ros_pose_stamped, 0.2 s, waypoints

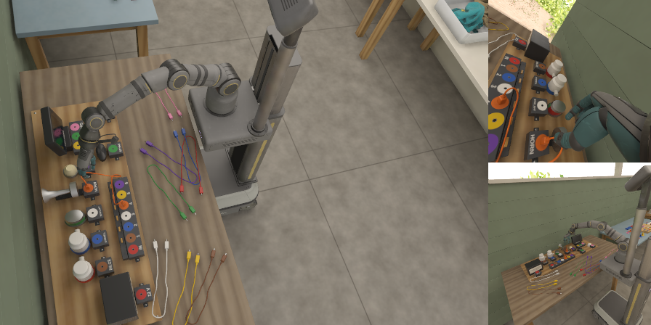R 631 239 182, -4 3 -100, 67 75 0, 16, tips 13 19 105, 13 60 106, 5 36 63. Base. Camera 533 962 1556, -29 -40 -87, -93 31 17
pose: {position: {x: 0.6308, y: 0.2392, z: 0.1822}, orientation: {x: -0.357, y: -0.934, z: -0.006, w: 0.022}}
gripper: {position: 0.0162}
thumb: {thumb_x: 0.0131, thumb_y: 0.0192, thumb_z: 0.1045}
index: {index_x: 0.0129, index_y: 0.0597, index_z: 0.1055}
middle: {middle_x: 0.0051, middle_y: 0.0365, middle_z: 0.0629}
base: {forward: 0.0000, left: 0.0000, turn_left: 0.000}

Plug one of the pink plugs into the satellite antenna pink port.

pose: {position: {x: 0.6325, y: 0.2391, z: 0.1806}, orientation: {x: -0.356, y: -0.934, z: -0.006, w: 0.022}}
gripper: {position: 0.0160}
thumb: {thumb_x: 0.0129, thumb_y: 0.0187, thumb_z: 0.1046}
index: {index_x: 0.0128, index_y: 0.0593, index_z: 0.1055}
middle: {middle_x: 0.0050, middle_y: 0.0366, middle_z: 0.0631}
base: {forward: -0.0053, left: 0.0000, turn_left: 0.000}
